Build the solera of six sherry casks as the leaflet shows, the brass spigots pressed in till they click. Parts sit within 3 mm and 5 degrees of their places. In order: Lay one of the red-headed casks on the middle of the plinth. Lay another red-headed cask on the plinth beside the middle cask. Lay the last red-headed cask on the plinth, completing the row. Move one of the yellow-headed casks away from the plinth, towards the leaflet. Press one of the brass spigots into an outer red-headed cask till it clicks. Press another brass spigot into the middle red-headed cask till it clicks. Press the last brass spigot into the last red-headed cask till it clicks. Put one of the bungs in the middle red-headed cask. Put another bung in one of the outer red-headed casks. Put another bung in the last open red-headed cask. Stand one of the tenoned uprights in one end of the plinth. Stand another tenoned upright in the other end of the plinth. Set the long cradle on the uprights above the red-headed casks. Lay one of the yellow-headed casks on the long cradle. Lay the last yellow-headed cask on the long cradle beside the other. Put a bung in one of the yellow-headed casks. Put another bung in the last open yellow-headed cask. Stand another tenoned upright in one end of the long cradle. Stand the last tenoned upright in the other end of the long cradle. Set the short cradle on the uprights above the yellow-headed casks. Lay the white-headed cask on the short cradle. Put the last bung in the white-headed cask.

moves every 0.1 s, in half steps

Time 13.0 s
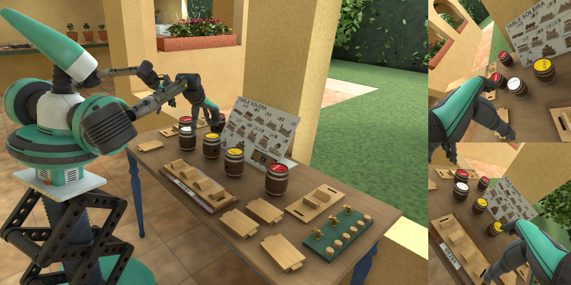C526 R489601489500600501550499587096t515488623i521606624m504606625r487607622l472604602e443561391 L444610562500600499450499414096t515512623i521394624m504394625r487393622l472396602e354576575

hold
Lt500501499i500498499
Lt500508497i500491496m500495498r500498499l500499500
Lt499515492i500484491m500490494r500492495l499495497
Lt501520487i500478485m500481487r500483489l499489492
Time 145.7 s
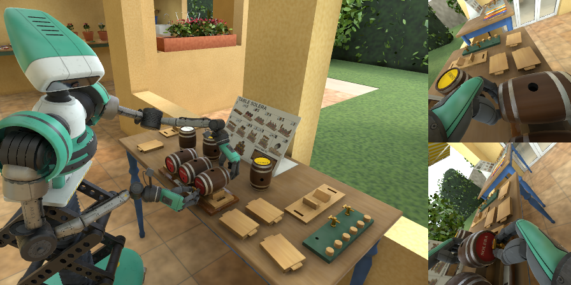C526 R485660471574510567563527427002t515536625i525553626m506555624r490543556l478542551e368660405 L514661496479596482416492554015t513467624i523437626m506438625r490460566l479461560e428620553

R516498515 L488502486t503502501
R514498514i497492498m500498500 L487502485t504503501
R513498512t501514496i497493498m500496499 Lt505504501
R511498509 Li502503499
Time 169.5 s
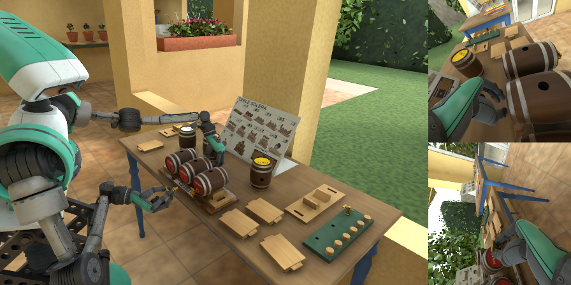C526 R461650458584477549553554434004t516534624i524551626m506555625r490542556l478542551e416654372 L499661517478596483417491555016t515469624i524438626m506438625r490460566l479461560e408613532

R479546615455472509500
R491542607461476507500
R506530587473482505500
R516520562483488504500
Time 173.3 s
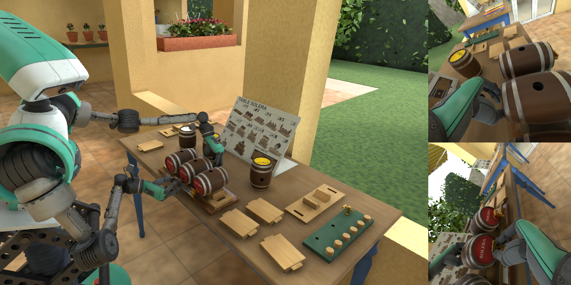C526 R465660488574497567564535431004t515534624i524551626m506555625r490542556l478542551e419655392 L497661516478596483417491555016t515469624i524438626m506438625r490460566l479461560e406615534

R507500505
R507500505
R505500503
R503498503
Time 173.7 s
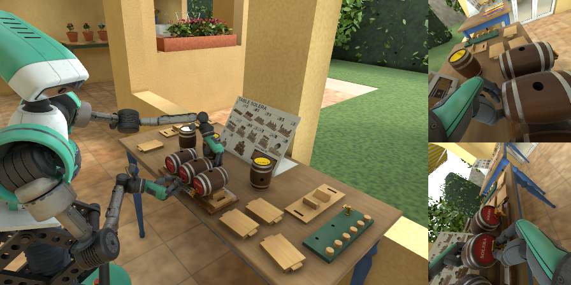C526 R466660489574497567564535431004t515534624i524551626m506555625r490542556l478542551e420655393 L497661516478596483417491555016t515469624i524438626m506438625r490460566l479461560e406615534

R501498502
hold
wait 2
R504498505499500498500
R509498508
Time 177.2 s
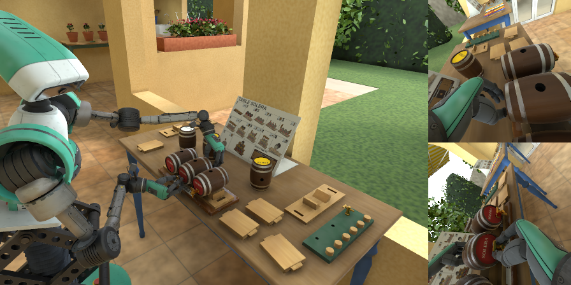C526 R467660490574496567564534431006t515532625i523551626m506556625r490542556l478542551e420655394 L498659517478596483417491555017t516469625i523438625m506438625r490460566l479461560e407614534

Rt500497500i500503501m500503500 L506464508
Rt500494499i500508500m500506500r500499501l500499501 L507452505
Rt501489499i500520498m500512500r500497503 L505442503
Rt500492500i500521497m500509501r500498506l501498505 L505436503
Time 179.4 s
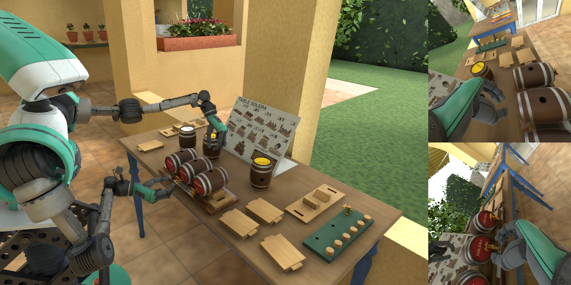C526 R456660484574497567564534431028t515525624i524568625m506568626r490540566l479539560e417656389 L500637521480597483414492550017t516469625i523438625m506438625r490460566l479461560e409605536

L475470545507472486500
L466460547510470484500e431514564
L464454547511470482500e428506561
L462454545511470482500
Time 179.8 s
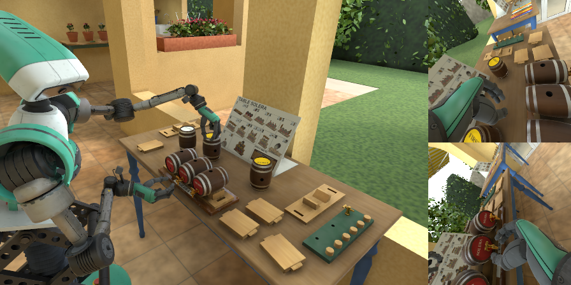C526 R456660484574497567564534431028t515525624i524568625m506568626r490540566l479539560e417656389 L495630531495599487405499531017t516469625i523438625m506438625r490460566l479461560e395608549

L465456545510470484500
L466456547510470484500
L465456548510470484500
L464454547511470482500
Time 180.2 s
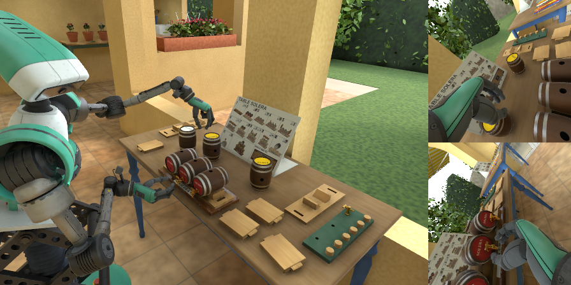C526 R456660484574496567564534431028t515525624i524568625m506568626r490540566l479539560e417656389 L488621541509599495401510510017t516469625i523438625m506438625r490460566l479461560e383607557

L465454545511470482500
L465456545511470482500
L466458547510470484500
L466456547511470482500
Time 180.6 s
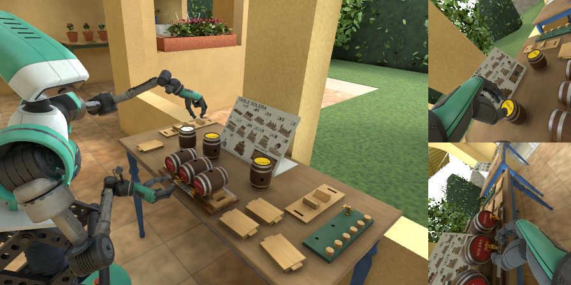C526 R456660484574496567564534431028t515525624i524568625m506568626r490540566l479539560e417656389 L481612551522597506403523489017t516469625i523438625m506438625r490460566l479461560e371605562

L466456547511468482500
L467456544511470482500
L468458543510472484500
L473462539510474487500
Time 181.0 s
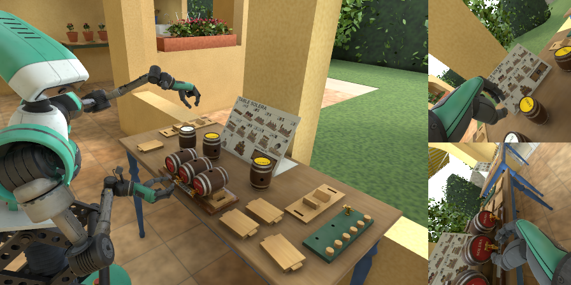C526 R456660484574496567564534431028t515525624i524568625m506568626r490540566l479539560e417656389 L475602561532593519411536471017t516469625i523438625m506438625r490460566l479461560e363603564

L478472529507480489500
L486482520505486493500
L492492509503492497500
hold
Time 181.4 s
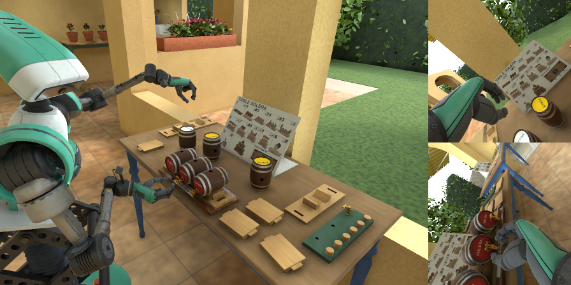C526 R456660484574496567564534431028t515525624i524568625m506568626r490540566l479539560e417656389 L472598566534590526417542463017t516469625i523438625m506438625r490460566l479461560e360602565

hold
hold
R503496497501502502500 L500498500
R513486484512508505500
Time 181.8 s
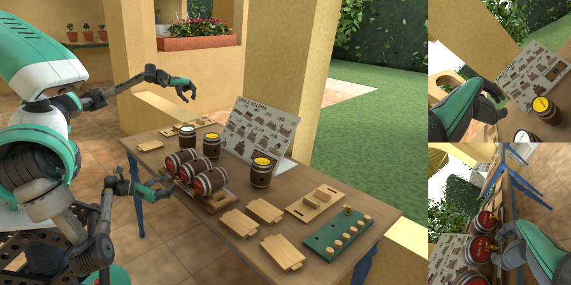C526 R457659483575496566563535431028t515525624i524568625m506568626r490540566l479539560e417656389 L472598566534590526417542463017t516469625i523438625m506438625r490460566l479461560e360602565

R532468460531520515500e503498485
R550448432553532523500e505496475
R560430407570542527500e505494469
R560422389580548526500e503494463
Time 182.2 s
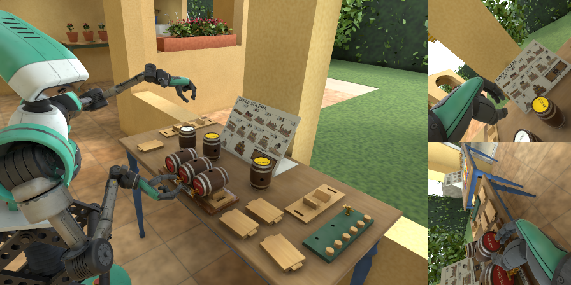C526 R467647467589487543538571441028t515525624i524568625m506568626r490540566l479539560e418656384 L472598566534590526417542463017t516469625i523438625m506438625r490460566l479461560e360601565

R549420382583548521500e503494461
R536424388578546515500e503494463
R522434402564538511500e504494471
R512450427548528507500e503496479
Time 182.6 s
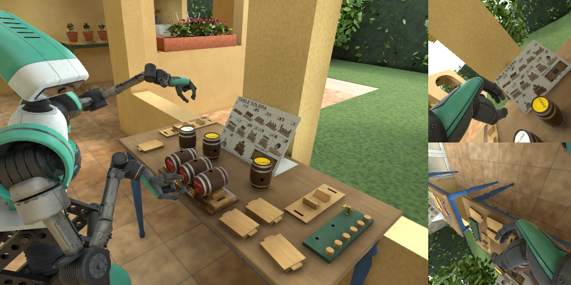C526 R474633443598484508517596477028t515525624i524568625m506568626r490540566l479539560e419654376 L472598566534590526417542463017t516469625i523438625m506438625r490460566l479461560e360601565

R505474459528516502500e501498489
R501490486e500498497
hold
L500500500
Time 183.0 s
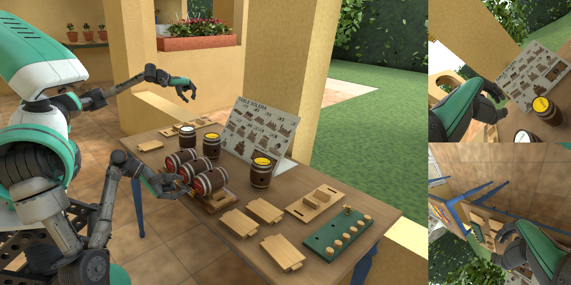C526 R475631440599485502516598485028t515525624i524568625m506568626r490540566l479539560e419654375 L472598566534590526417542463017t516469625i523438625m506438625r490460566l479461560e360601565

R500500500
hold
R502500499502502499500
R506500500506502500500e504498499
R510502499513504500500e510494494
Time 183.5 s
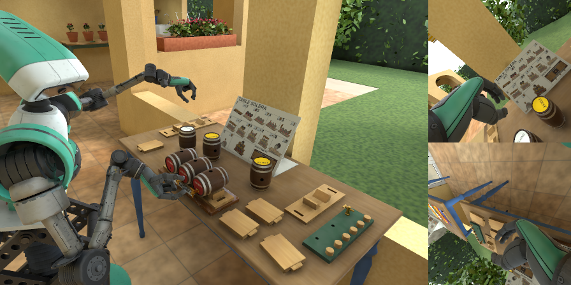C526 R475631440599484501516598487028t515525624i524568625m506568626r490540566l479539560e419654375 L472598566534590526417542463017t516469625i523438625m506438625r490460566l479461560e360601565

R517504499517506499500e517490489
R521506497524506498500e518488484
R526504496530508498500e523484481
R530506493536510499500e527480477
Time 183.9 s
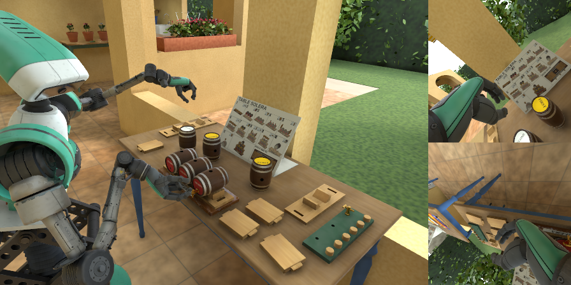C526 R480632439598483492517598505028t515525624i524568625m506568626r490540566l479539560e423651372 L472598566534590526417542463017t516469625i523438625m506438625r490460566l479461560e360601565

R536506493541512502500e530476474
R539510490547514502500e531472471
R542508488551516504500e531468468
R542508485555518506500e532464467
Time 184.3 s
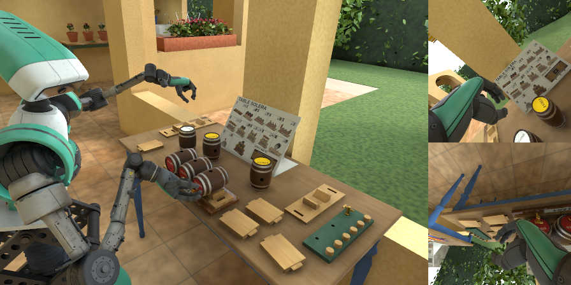C526 R488634436597491477517592536028t515525624i524568625m506568626r490540566l479539560e429646366 L472598566534590526417542463017t516469625i523438625m506438625r490460566l479461560e360601565

R544506484560522509500e533460464
R545504482564526511500e533456464
R544502481567528511500e530452461
R543498479570532514500e526450460
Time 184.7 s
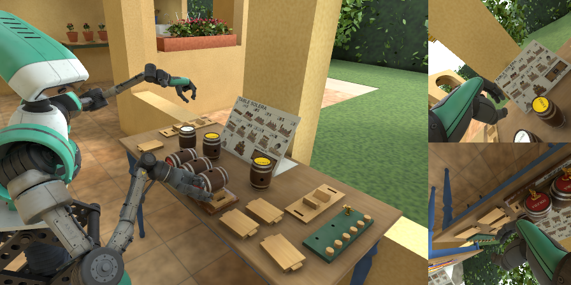C526 R497636432591513460522568570028t515525624i524568625m506568626r490540566l479539560e436637359 L472598566534590526417542463017t516469625i523438625m506438625r490460566l479461560e360601565

R540494479572534517500e523448459
R537488479574536516500e519446460
R533484480574536519500e516448460
R531476481574538519500e512446461
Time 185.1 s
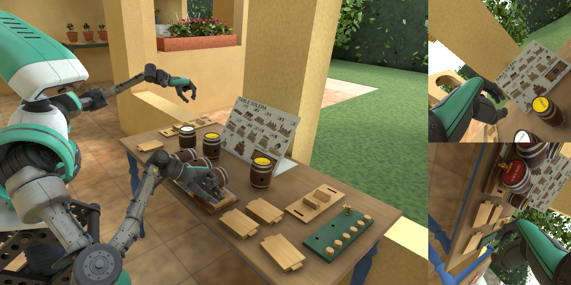C526 R504635428576547455536528589028t515525624i524568625m506568626r490540566l479539560e440626351 L472598566534590526417542463017t516469625i523438625m506438625r490460566l479461560e360601565

R528470484572538520500e509448464
R525464486572538520500e504448468
R519462489569536520500e500452469
R516456491565536518500e498454470
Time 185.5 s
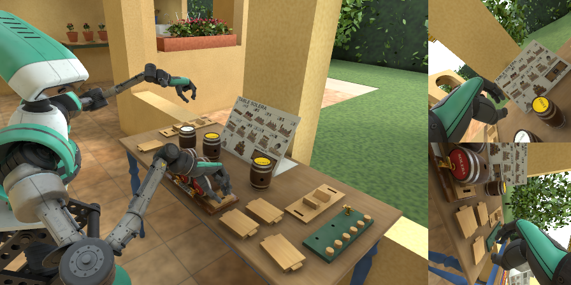C526 R508629426556577469557491581028t515525624i524568625m506568626r490540566l479539560e441616344 L472598566534590526417542463017t516469625i523438625m506438625r490460566l479461560e360601565

R515456493560534518500e496460474
R513456491555530519500e495464475
R510456494550526515500e492468475
R508460494543522513500e493474482
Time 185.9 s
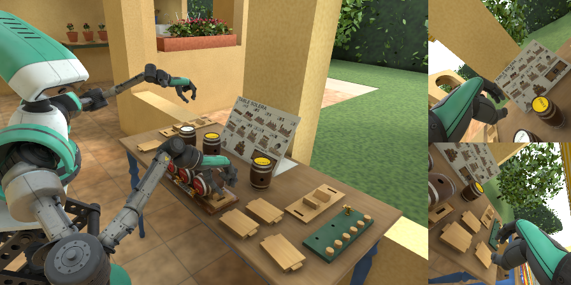C526 R510620425542590492574471560028t515525624i524568625m506568626r490540566l479539560e440608339 L472598566534590526417542463017t516469625i523438625m506438625r490460566l479461560e360602565

R506464495536518511500e493478485
R505472496529514509500e494484490
R503478497521512506500e496488493
R502488499511506504500e498490494
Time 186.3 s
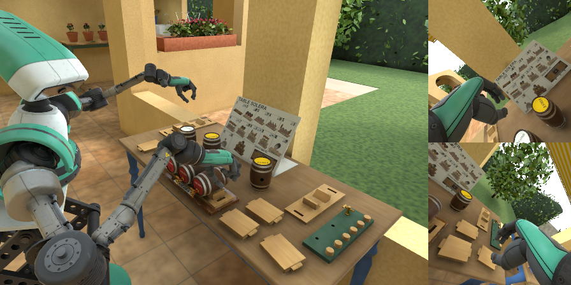C526 R511615425536593505582466547028t515525624i524568625m506568626r490540566l479539560e439604337 L472598566534590526417542463017t516469625i523438625m506438625r490460566l479461560e360601565

R500496500504502502500e500498500
hold
hold
hold
hold
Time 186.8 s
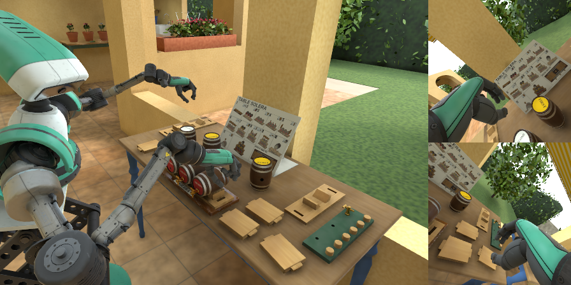C526 R511615425535593506582466546028t515525624i524568625m506568626r490540566l479539560e439604337 L472598566534590526417542463017t516469625i523438625m506438625r490460566l479461560e360601565

B504499504
B511497509
B518496514
L507504502500500500500 B523495519
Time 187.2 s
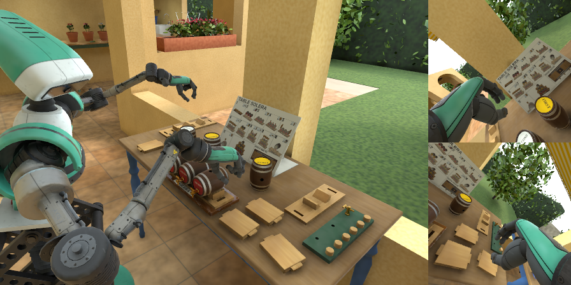C526 R516614430535593507580466549028t515525624i524568625m506568626r490540566l479539560e445604339 L473598570534590527418542460017t516469625i523438625m506438625r490460566l479461560e361601565

B528494523
B532492527
B536492530
L502500499 B539491533
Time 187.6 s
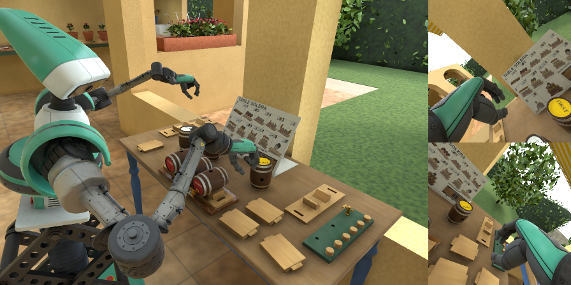C526 R530614445535593510576466555028t515525624i524568625m506568626r490540566l479539560e465604348 L476598581532590530422543454017t516469625i523438625m506438625r490460566l479461560e364601567

B541491534
B542490534
B542491534
B540491534
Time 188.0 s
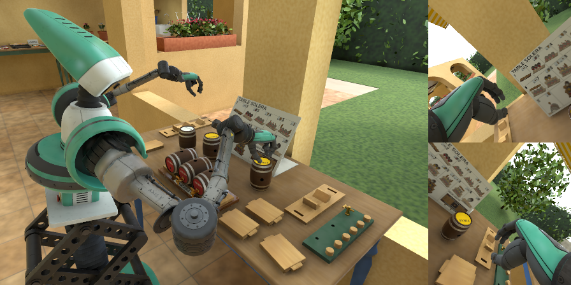C526 R546615465533593513570466562028t515525624i524568625m506568626r490540566l479539560e491604362 L479598595528590533427542446017t516469625i523438625m506438625r490460566l479461560e369601570

B538492532
B535492529
B531493526
B526493522
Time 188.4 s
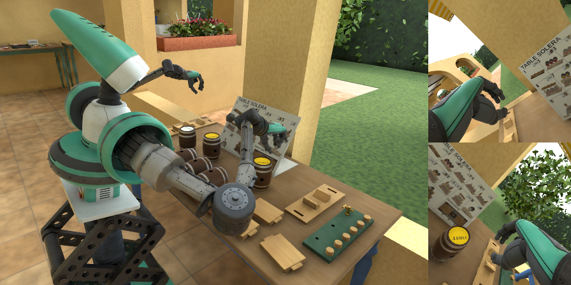C526 R557615483532593516565466568028t515525624i524568625m506568626r490540566l479539560e512604376 L480598607525590535432542441017t516469625i523438625m506438625r490460566l479461560e372601573

B521495517
B515496512
B509498508
hold
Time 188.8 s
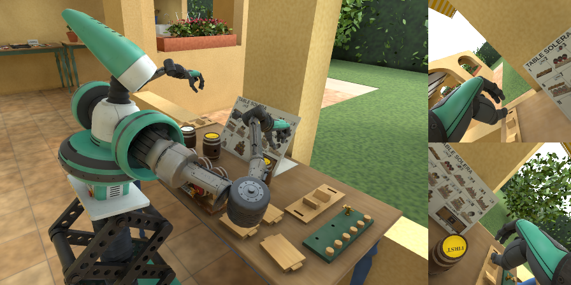C526 R561615490532593517563466570028t515525624i524568625m506568626r490540566l479539560e521604383 L480598612524590536433542438017t516469625i523438625m506438625r490460566l479461560e374601574

hold
hold
hold
hold
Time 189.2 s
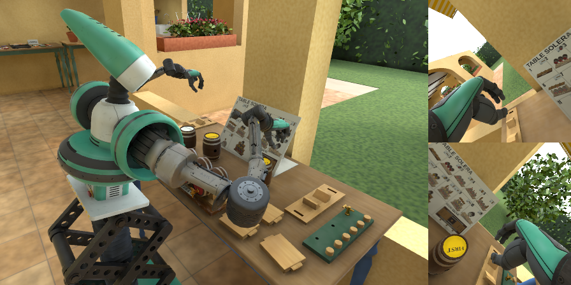C526 R561615490532593517563466570028t515525624i524568625m506568626r490540566l479539560e521604383 L479598611524590536434542439017t516469625i523438625m506438625r490460566l479461560e374601574

hold
hold
hold
R510508497498502501500t500499500i500501501m500501500
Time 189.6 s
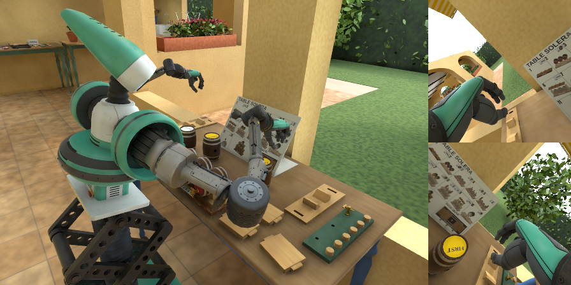C526 R561615490532593517563466570028t515525624i524568625m506568626r490540566l479539560e521604383 L479598611524590536434542439017t516469625i523438625m506438625r490460566l479461560e374601574

R525518492497504503500
R547530484495506504500
R563536475492510506500
R577542467491512508500
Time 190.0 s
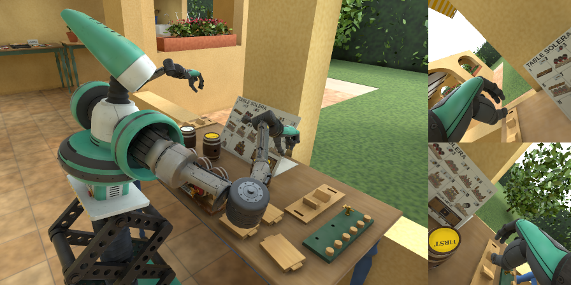C526 R572621486529595511568472568030t515524624i524569626m506569626r490540566l479539560e521605383 L479598611524590536434542439017t516469625i523438625m506438625r490460566l479461560e374601574

R584542463490514506500
R587544460490514506500
R587544460490514506500
R586544459490516506500
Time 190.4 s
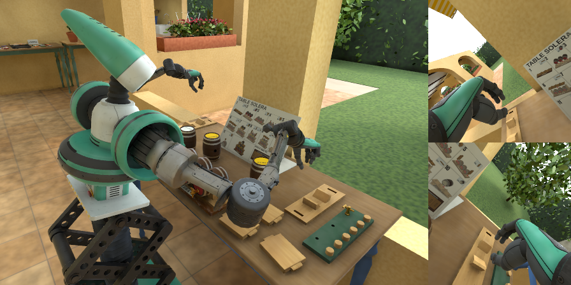C526 R590631477524597501576481562030t515524624i524569626m506569626r490540566l479539560e522607386 L479598611524590536434542439017t516469625i523438625m506438625r490460566l479461560e374601574

R585542462488516505500
R585542462488514505500
R587544460488514505500
R587544460488516505500
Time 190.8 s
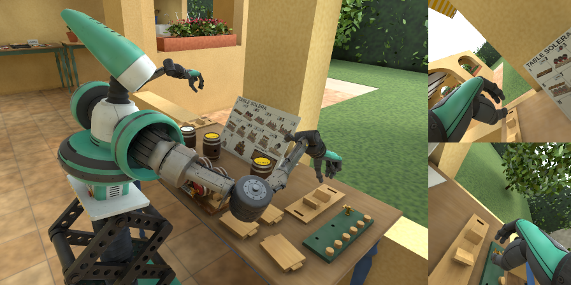C526 R608640468518598491583490555030t515524624i524569626m506569626r490540566l479539560e524610394 L479598611524590536434542439017t516469625i523438625m506438625r490460566l479461560e374601574

R587542460488516505500
R582542464490514506500
R574544466491512505500
R557544475491510502500
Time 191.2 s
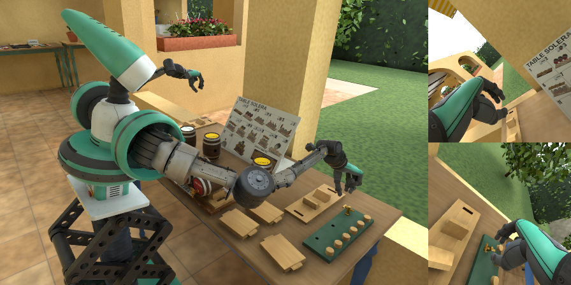C526 R624650461512598482588498547030t515524624i524569626m506569626r490540566l479539560e528610407 L479598611524590536434542439017t516469625i523438625m506438625r490460566l479461560e374601574

R540540482494506500500
R520532493496504498500
R507522496499502498500
R500514500
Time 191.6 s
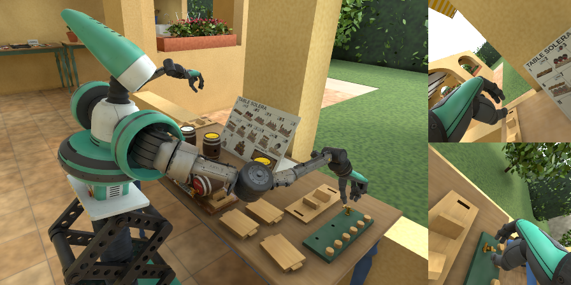C526 R627656459511597480589499545030t515524624i524569626m506569626r490540566l479539560e528610414 L479598611524590536434542439017t516469625i523438625m506438625r490460566l479461560e374601574

hold
hold
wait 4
R501500502
hold
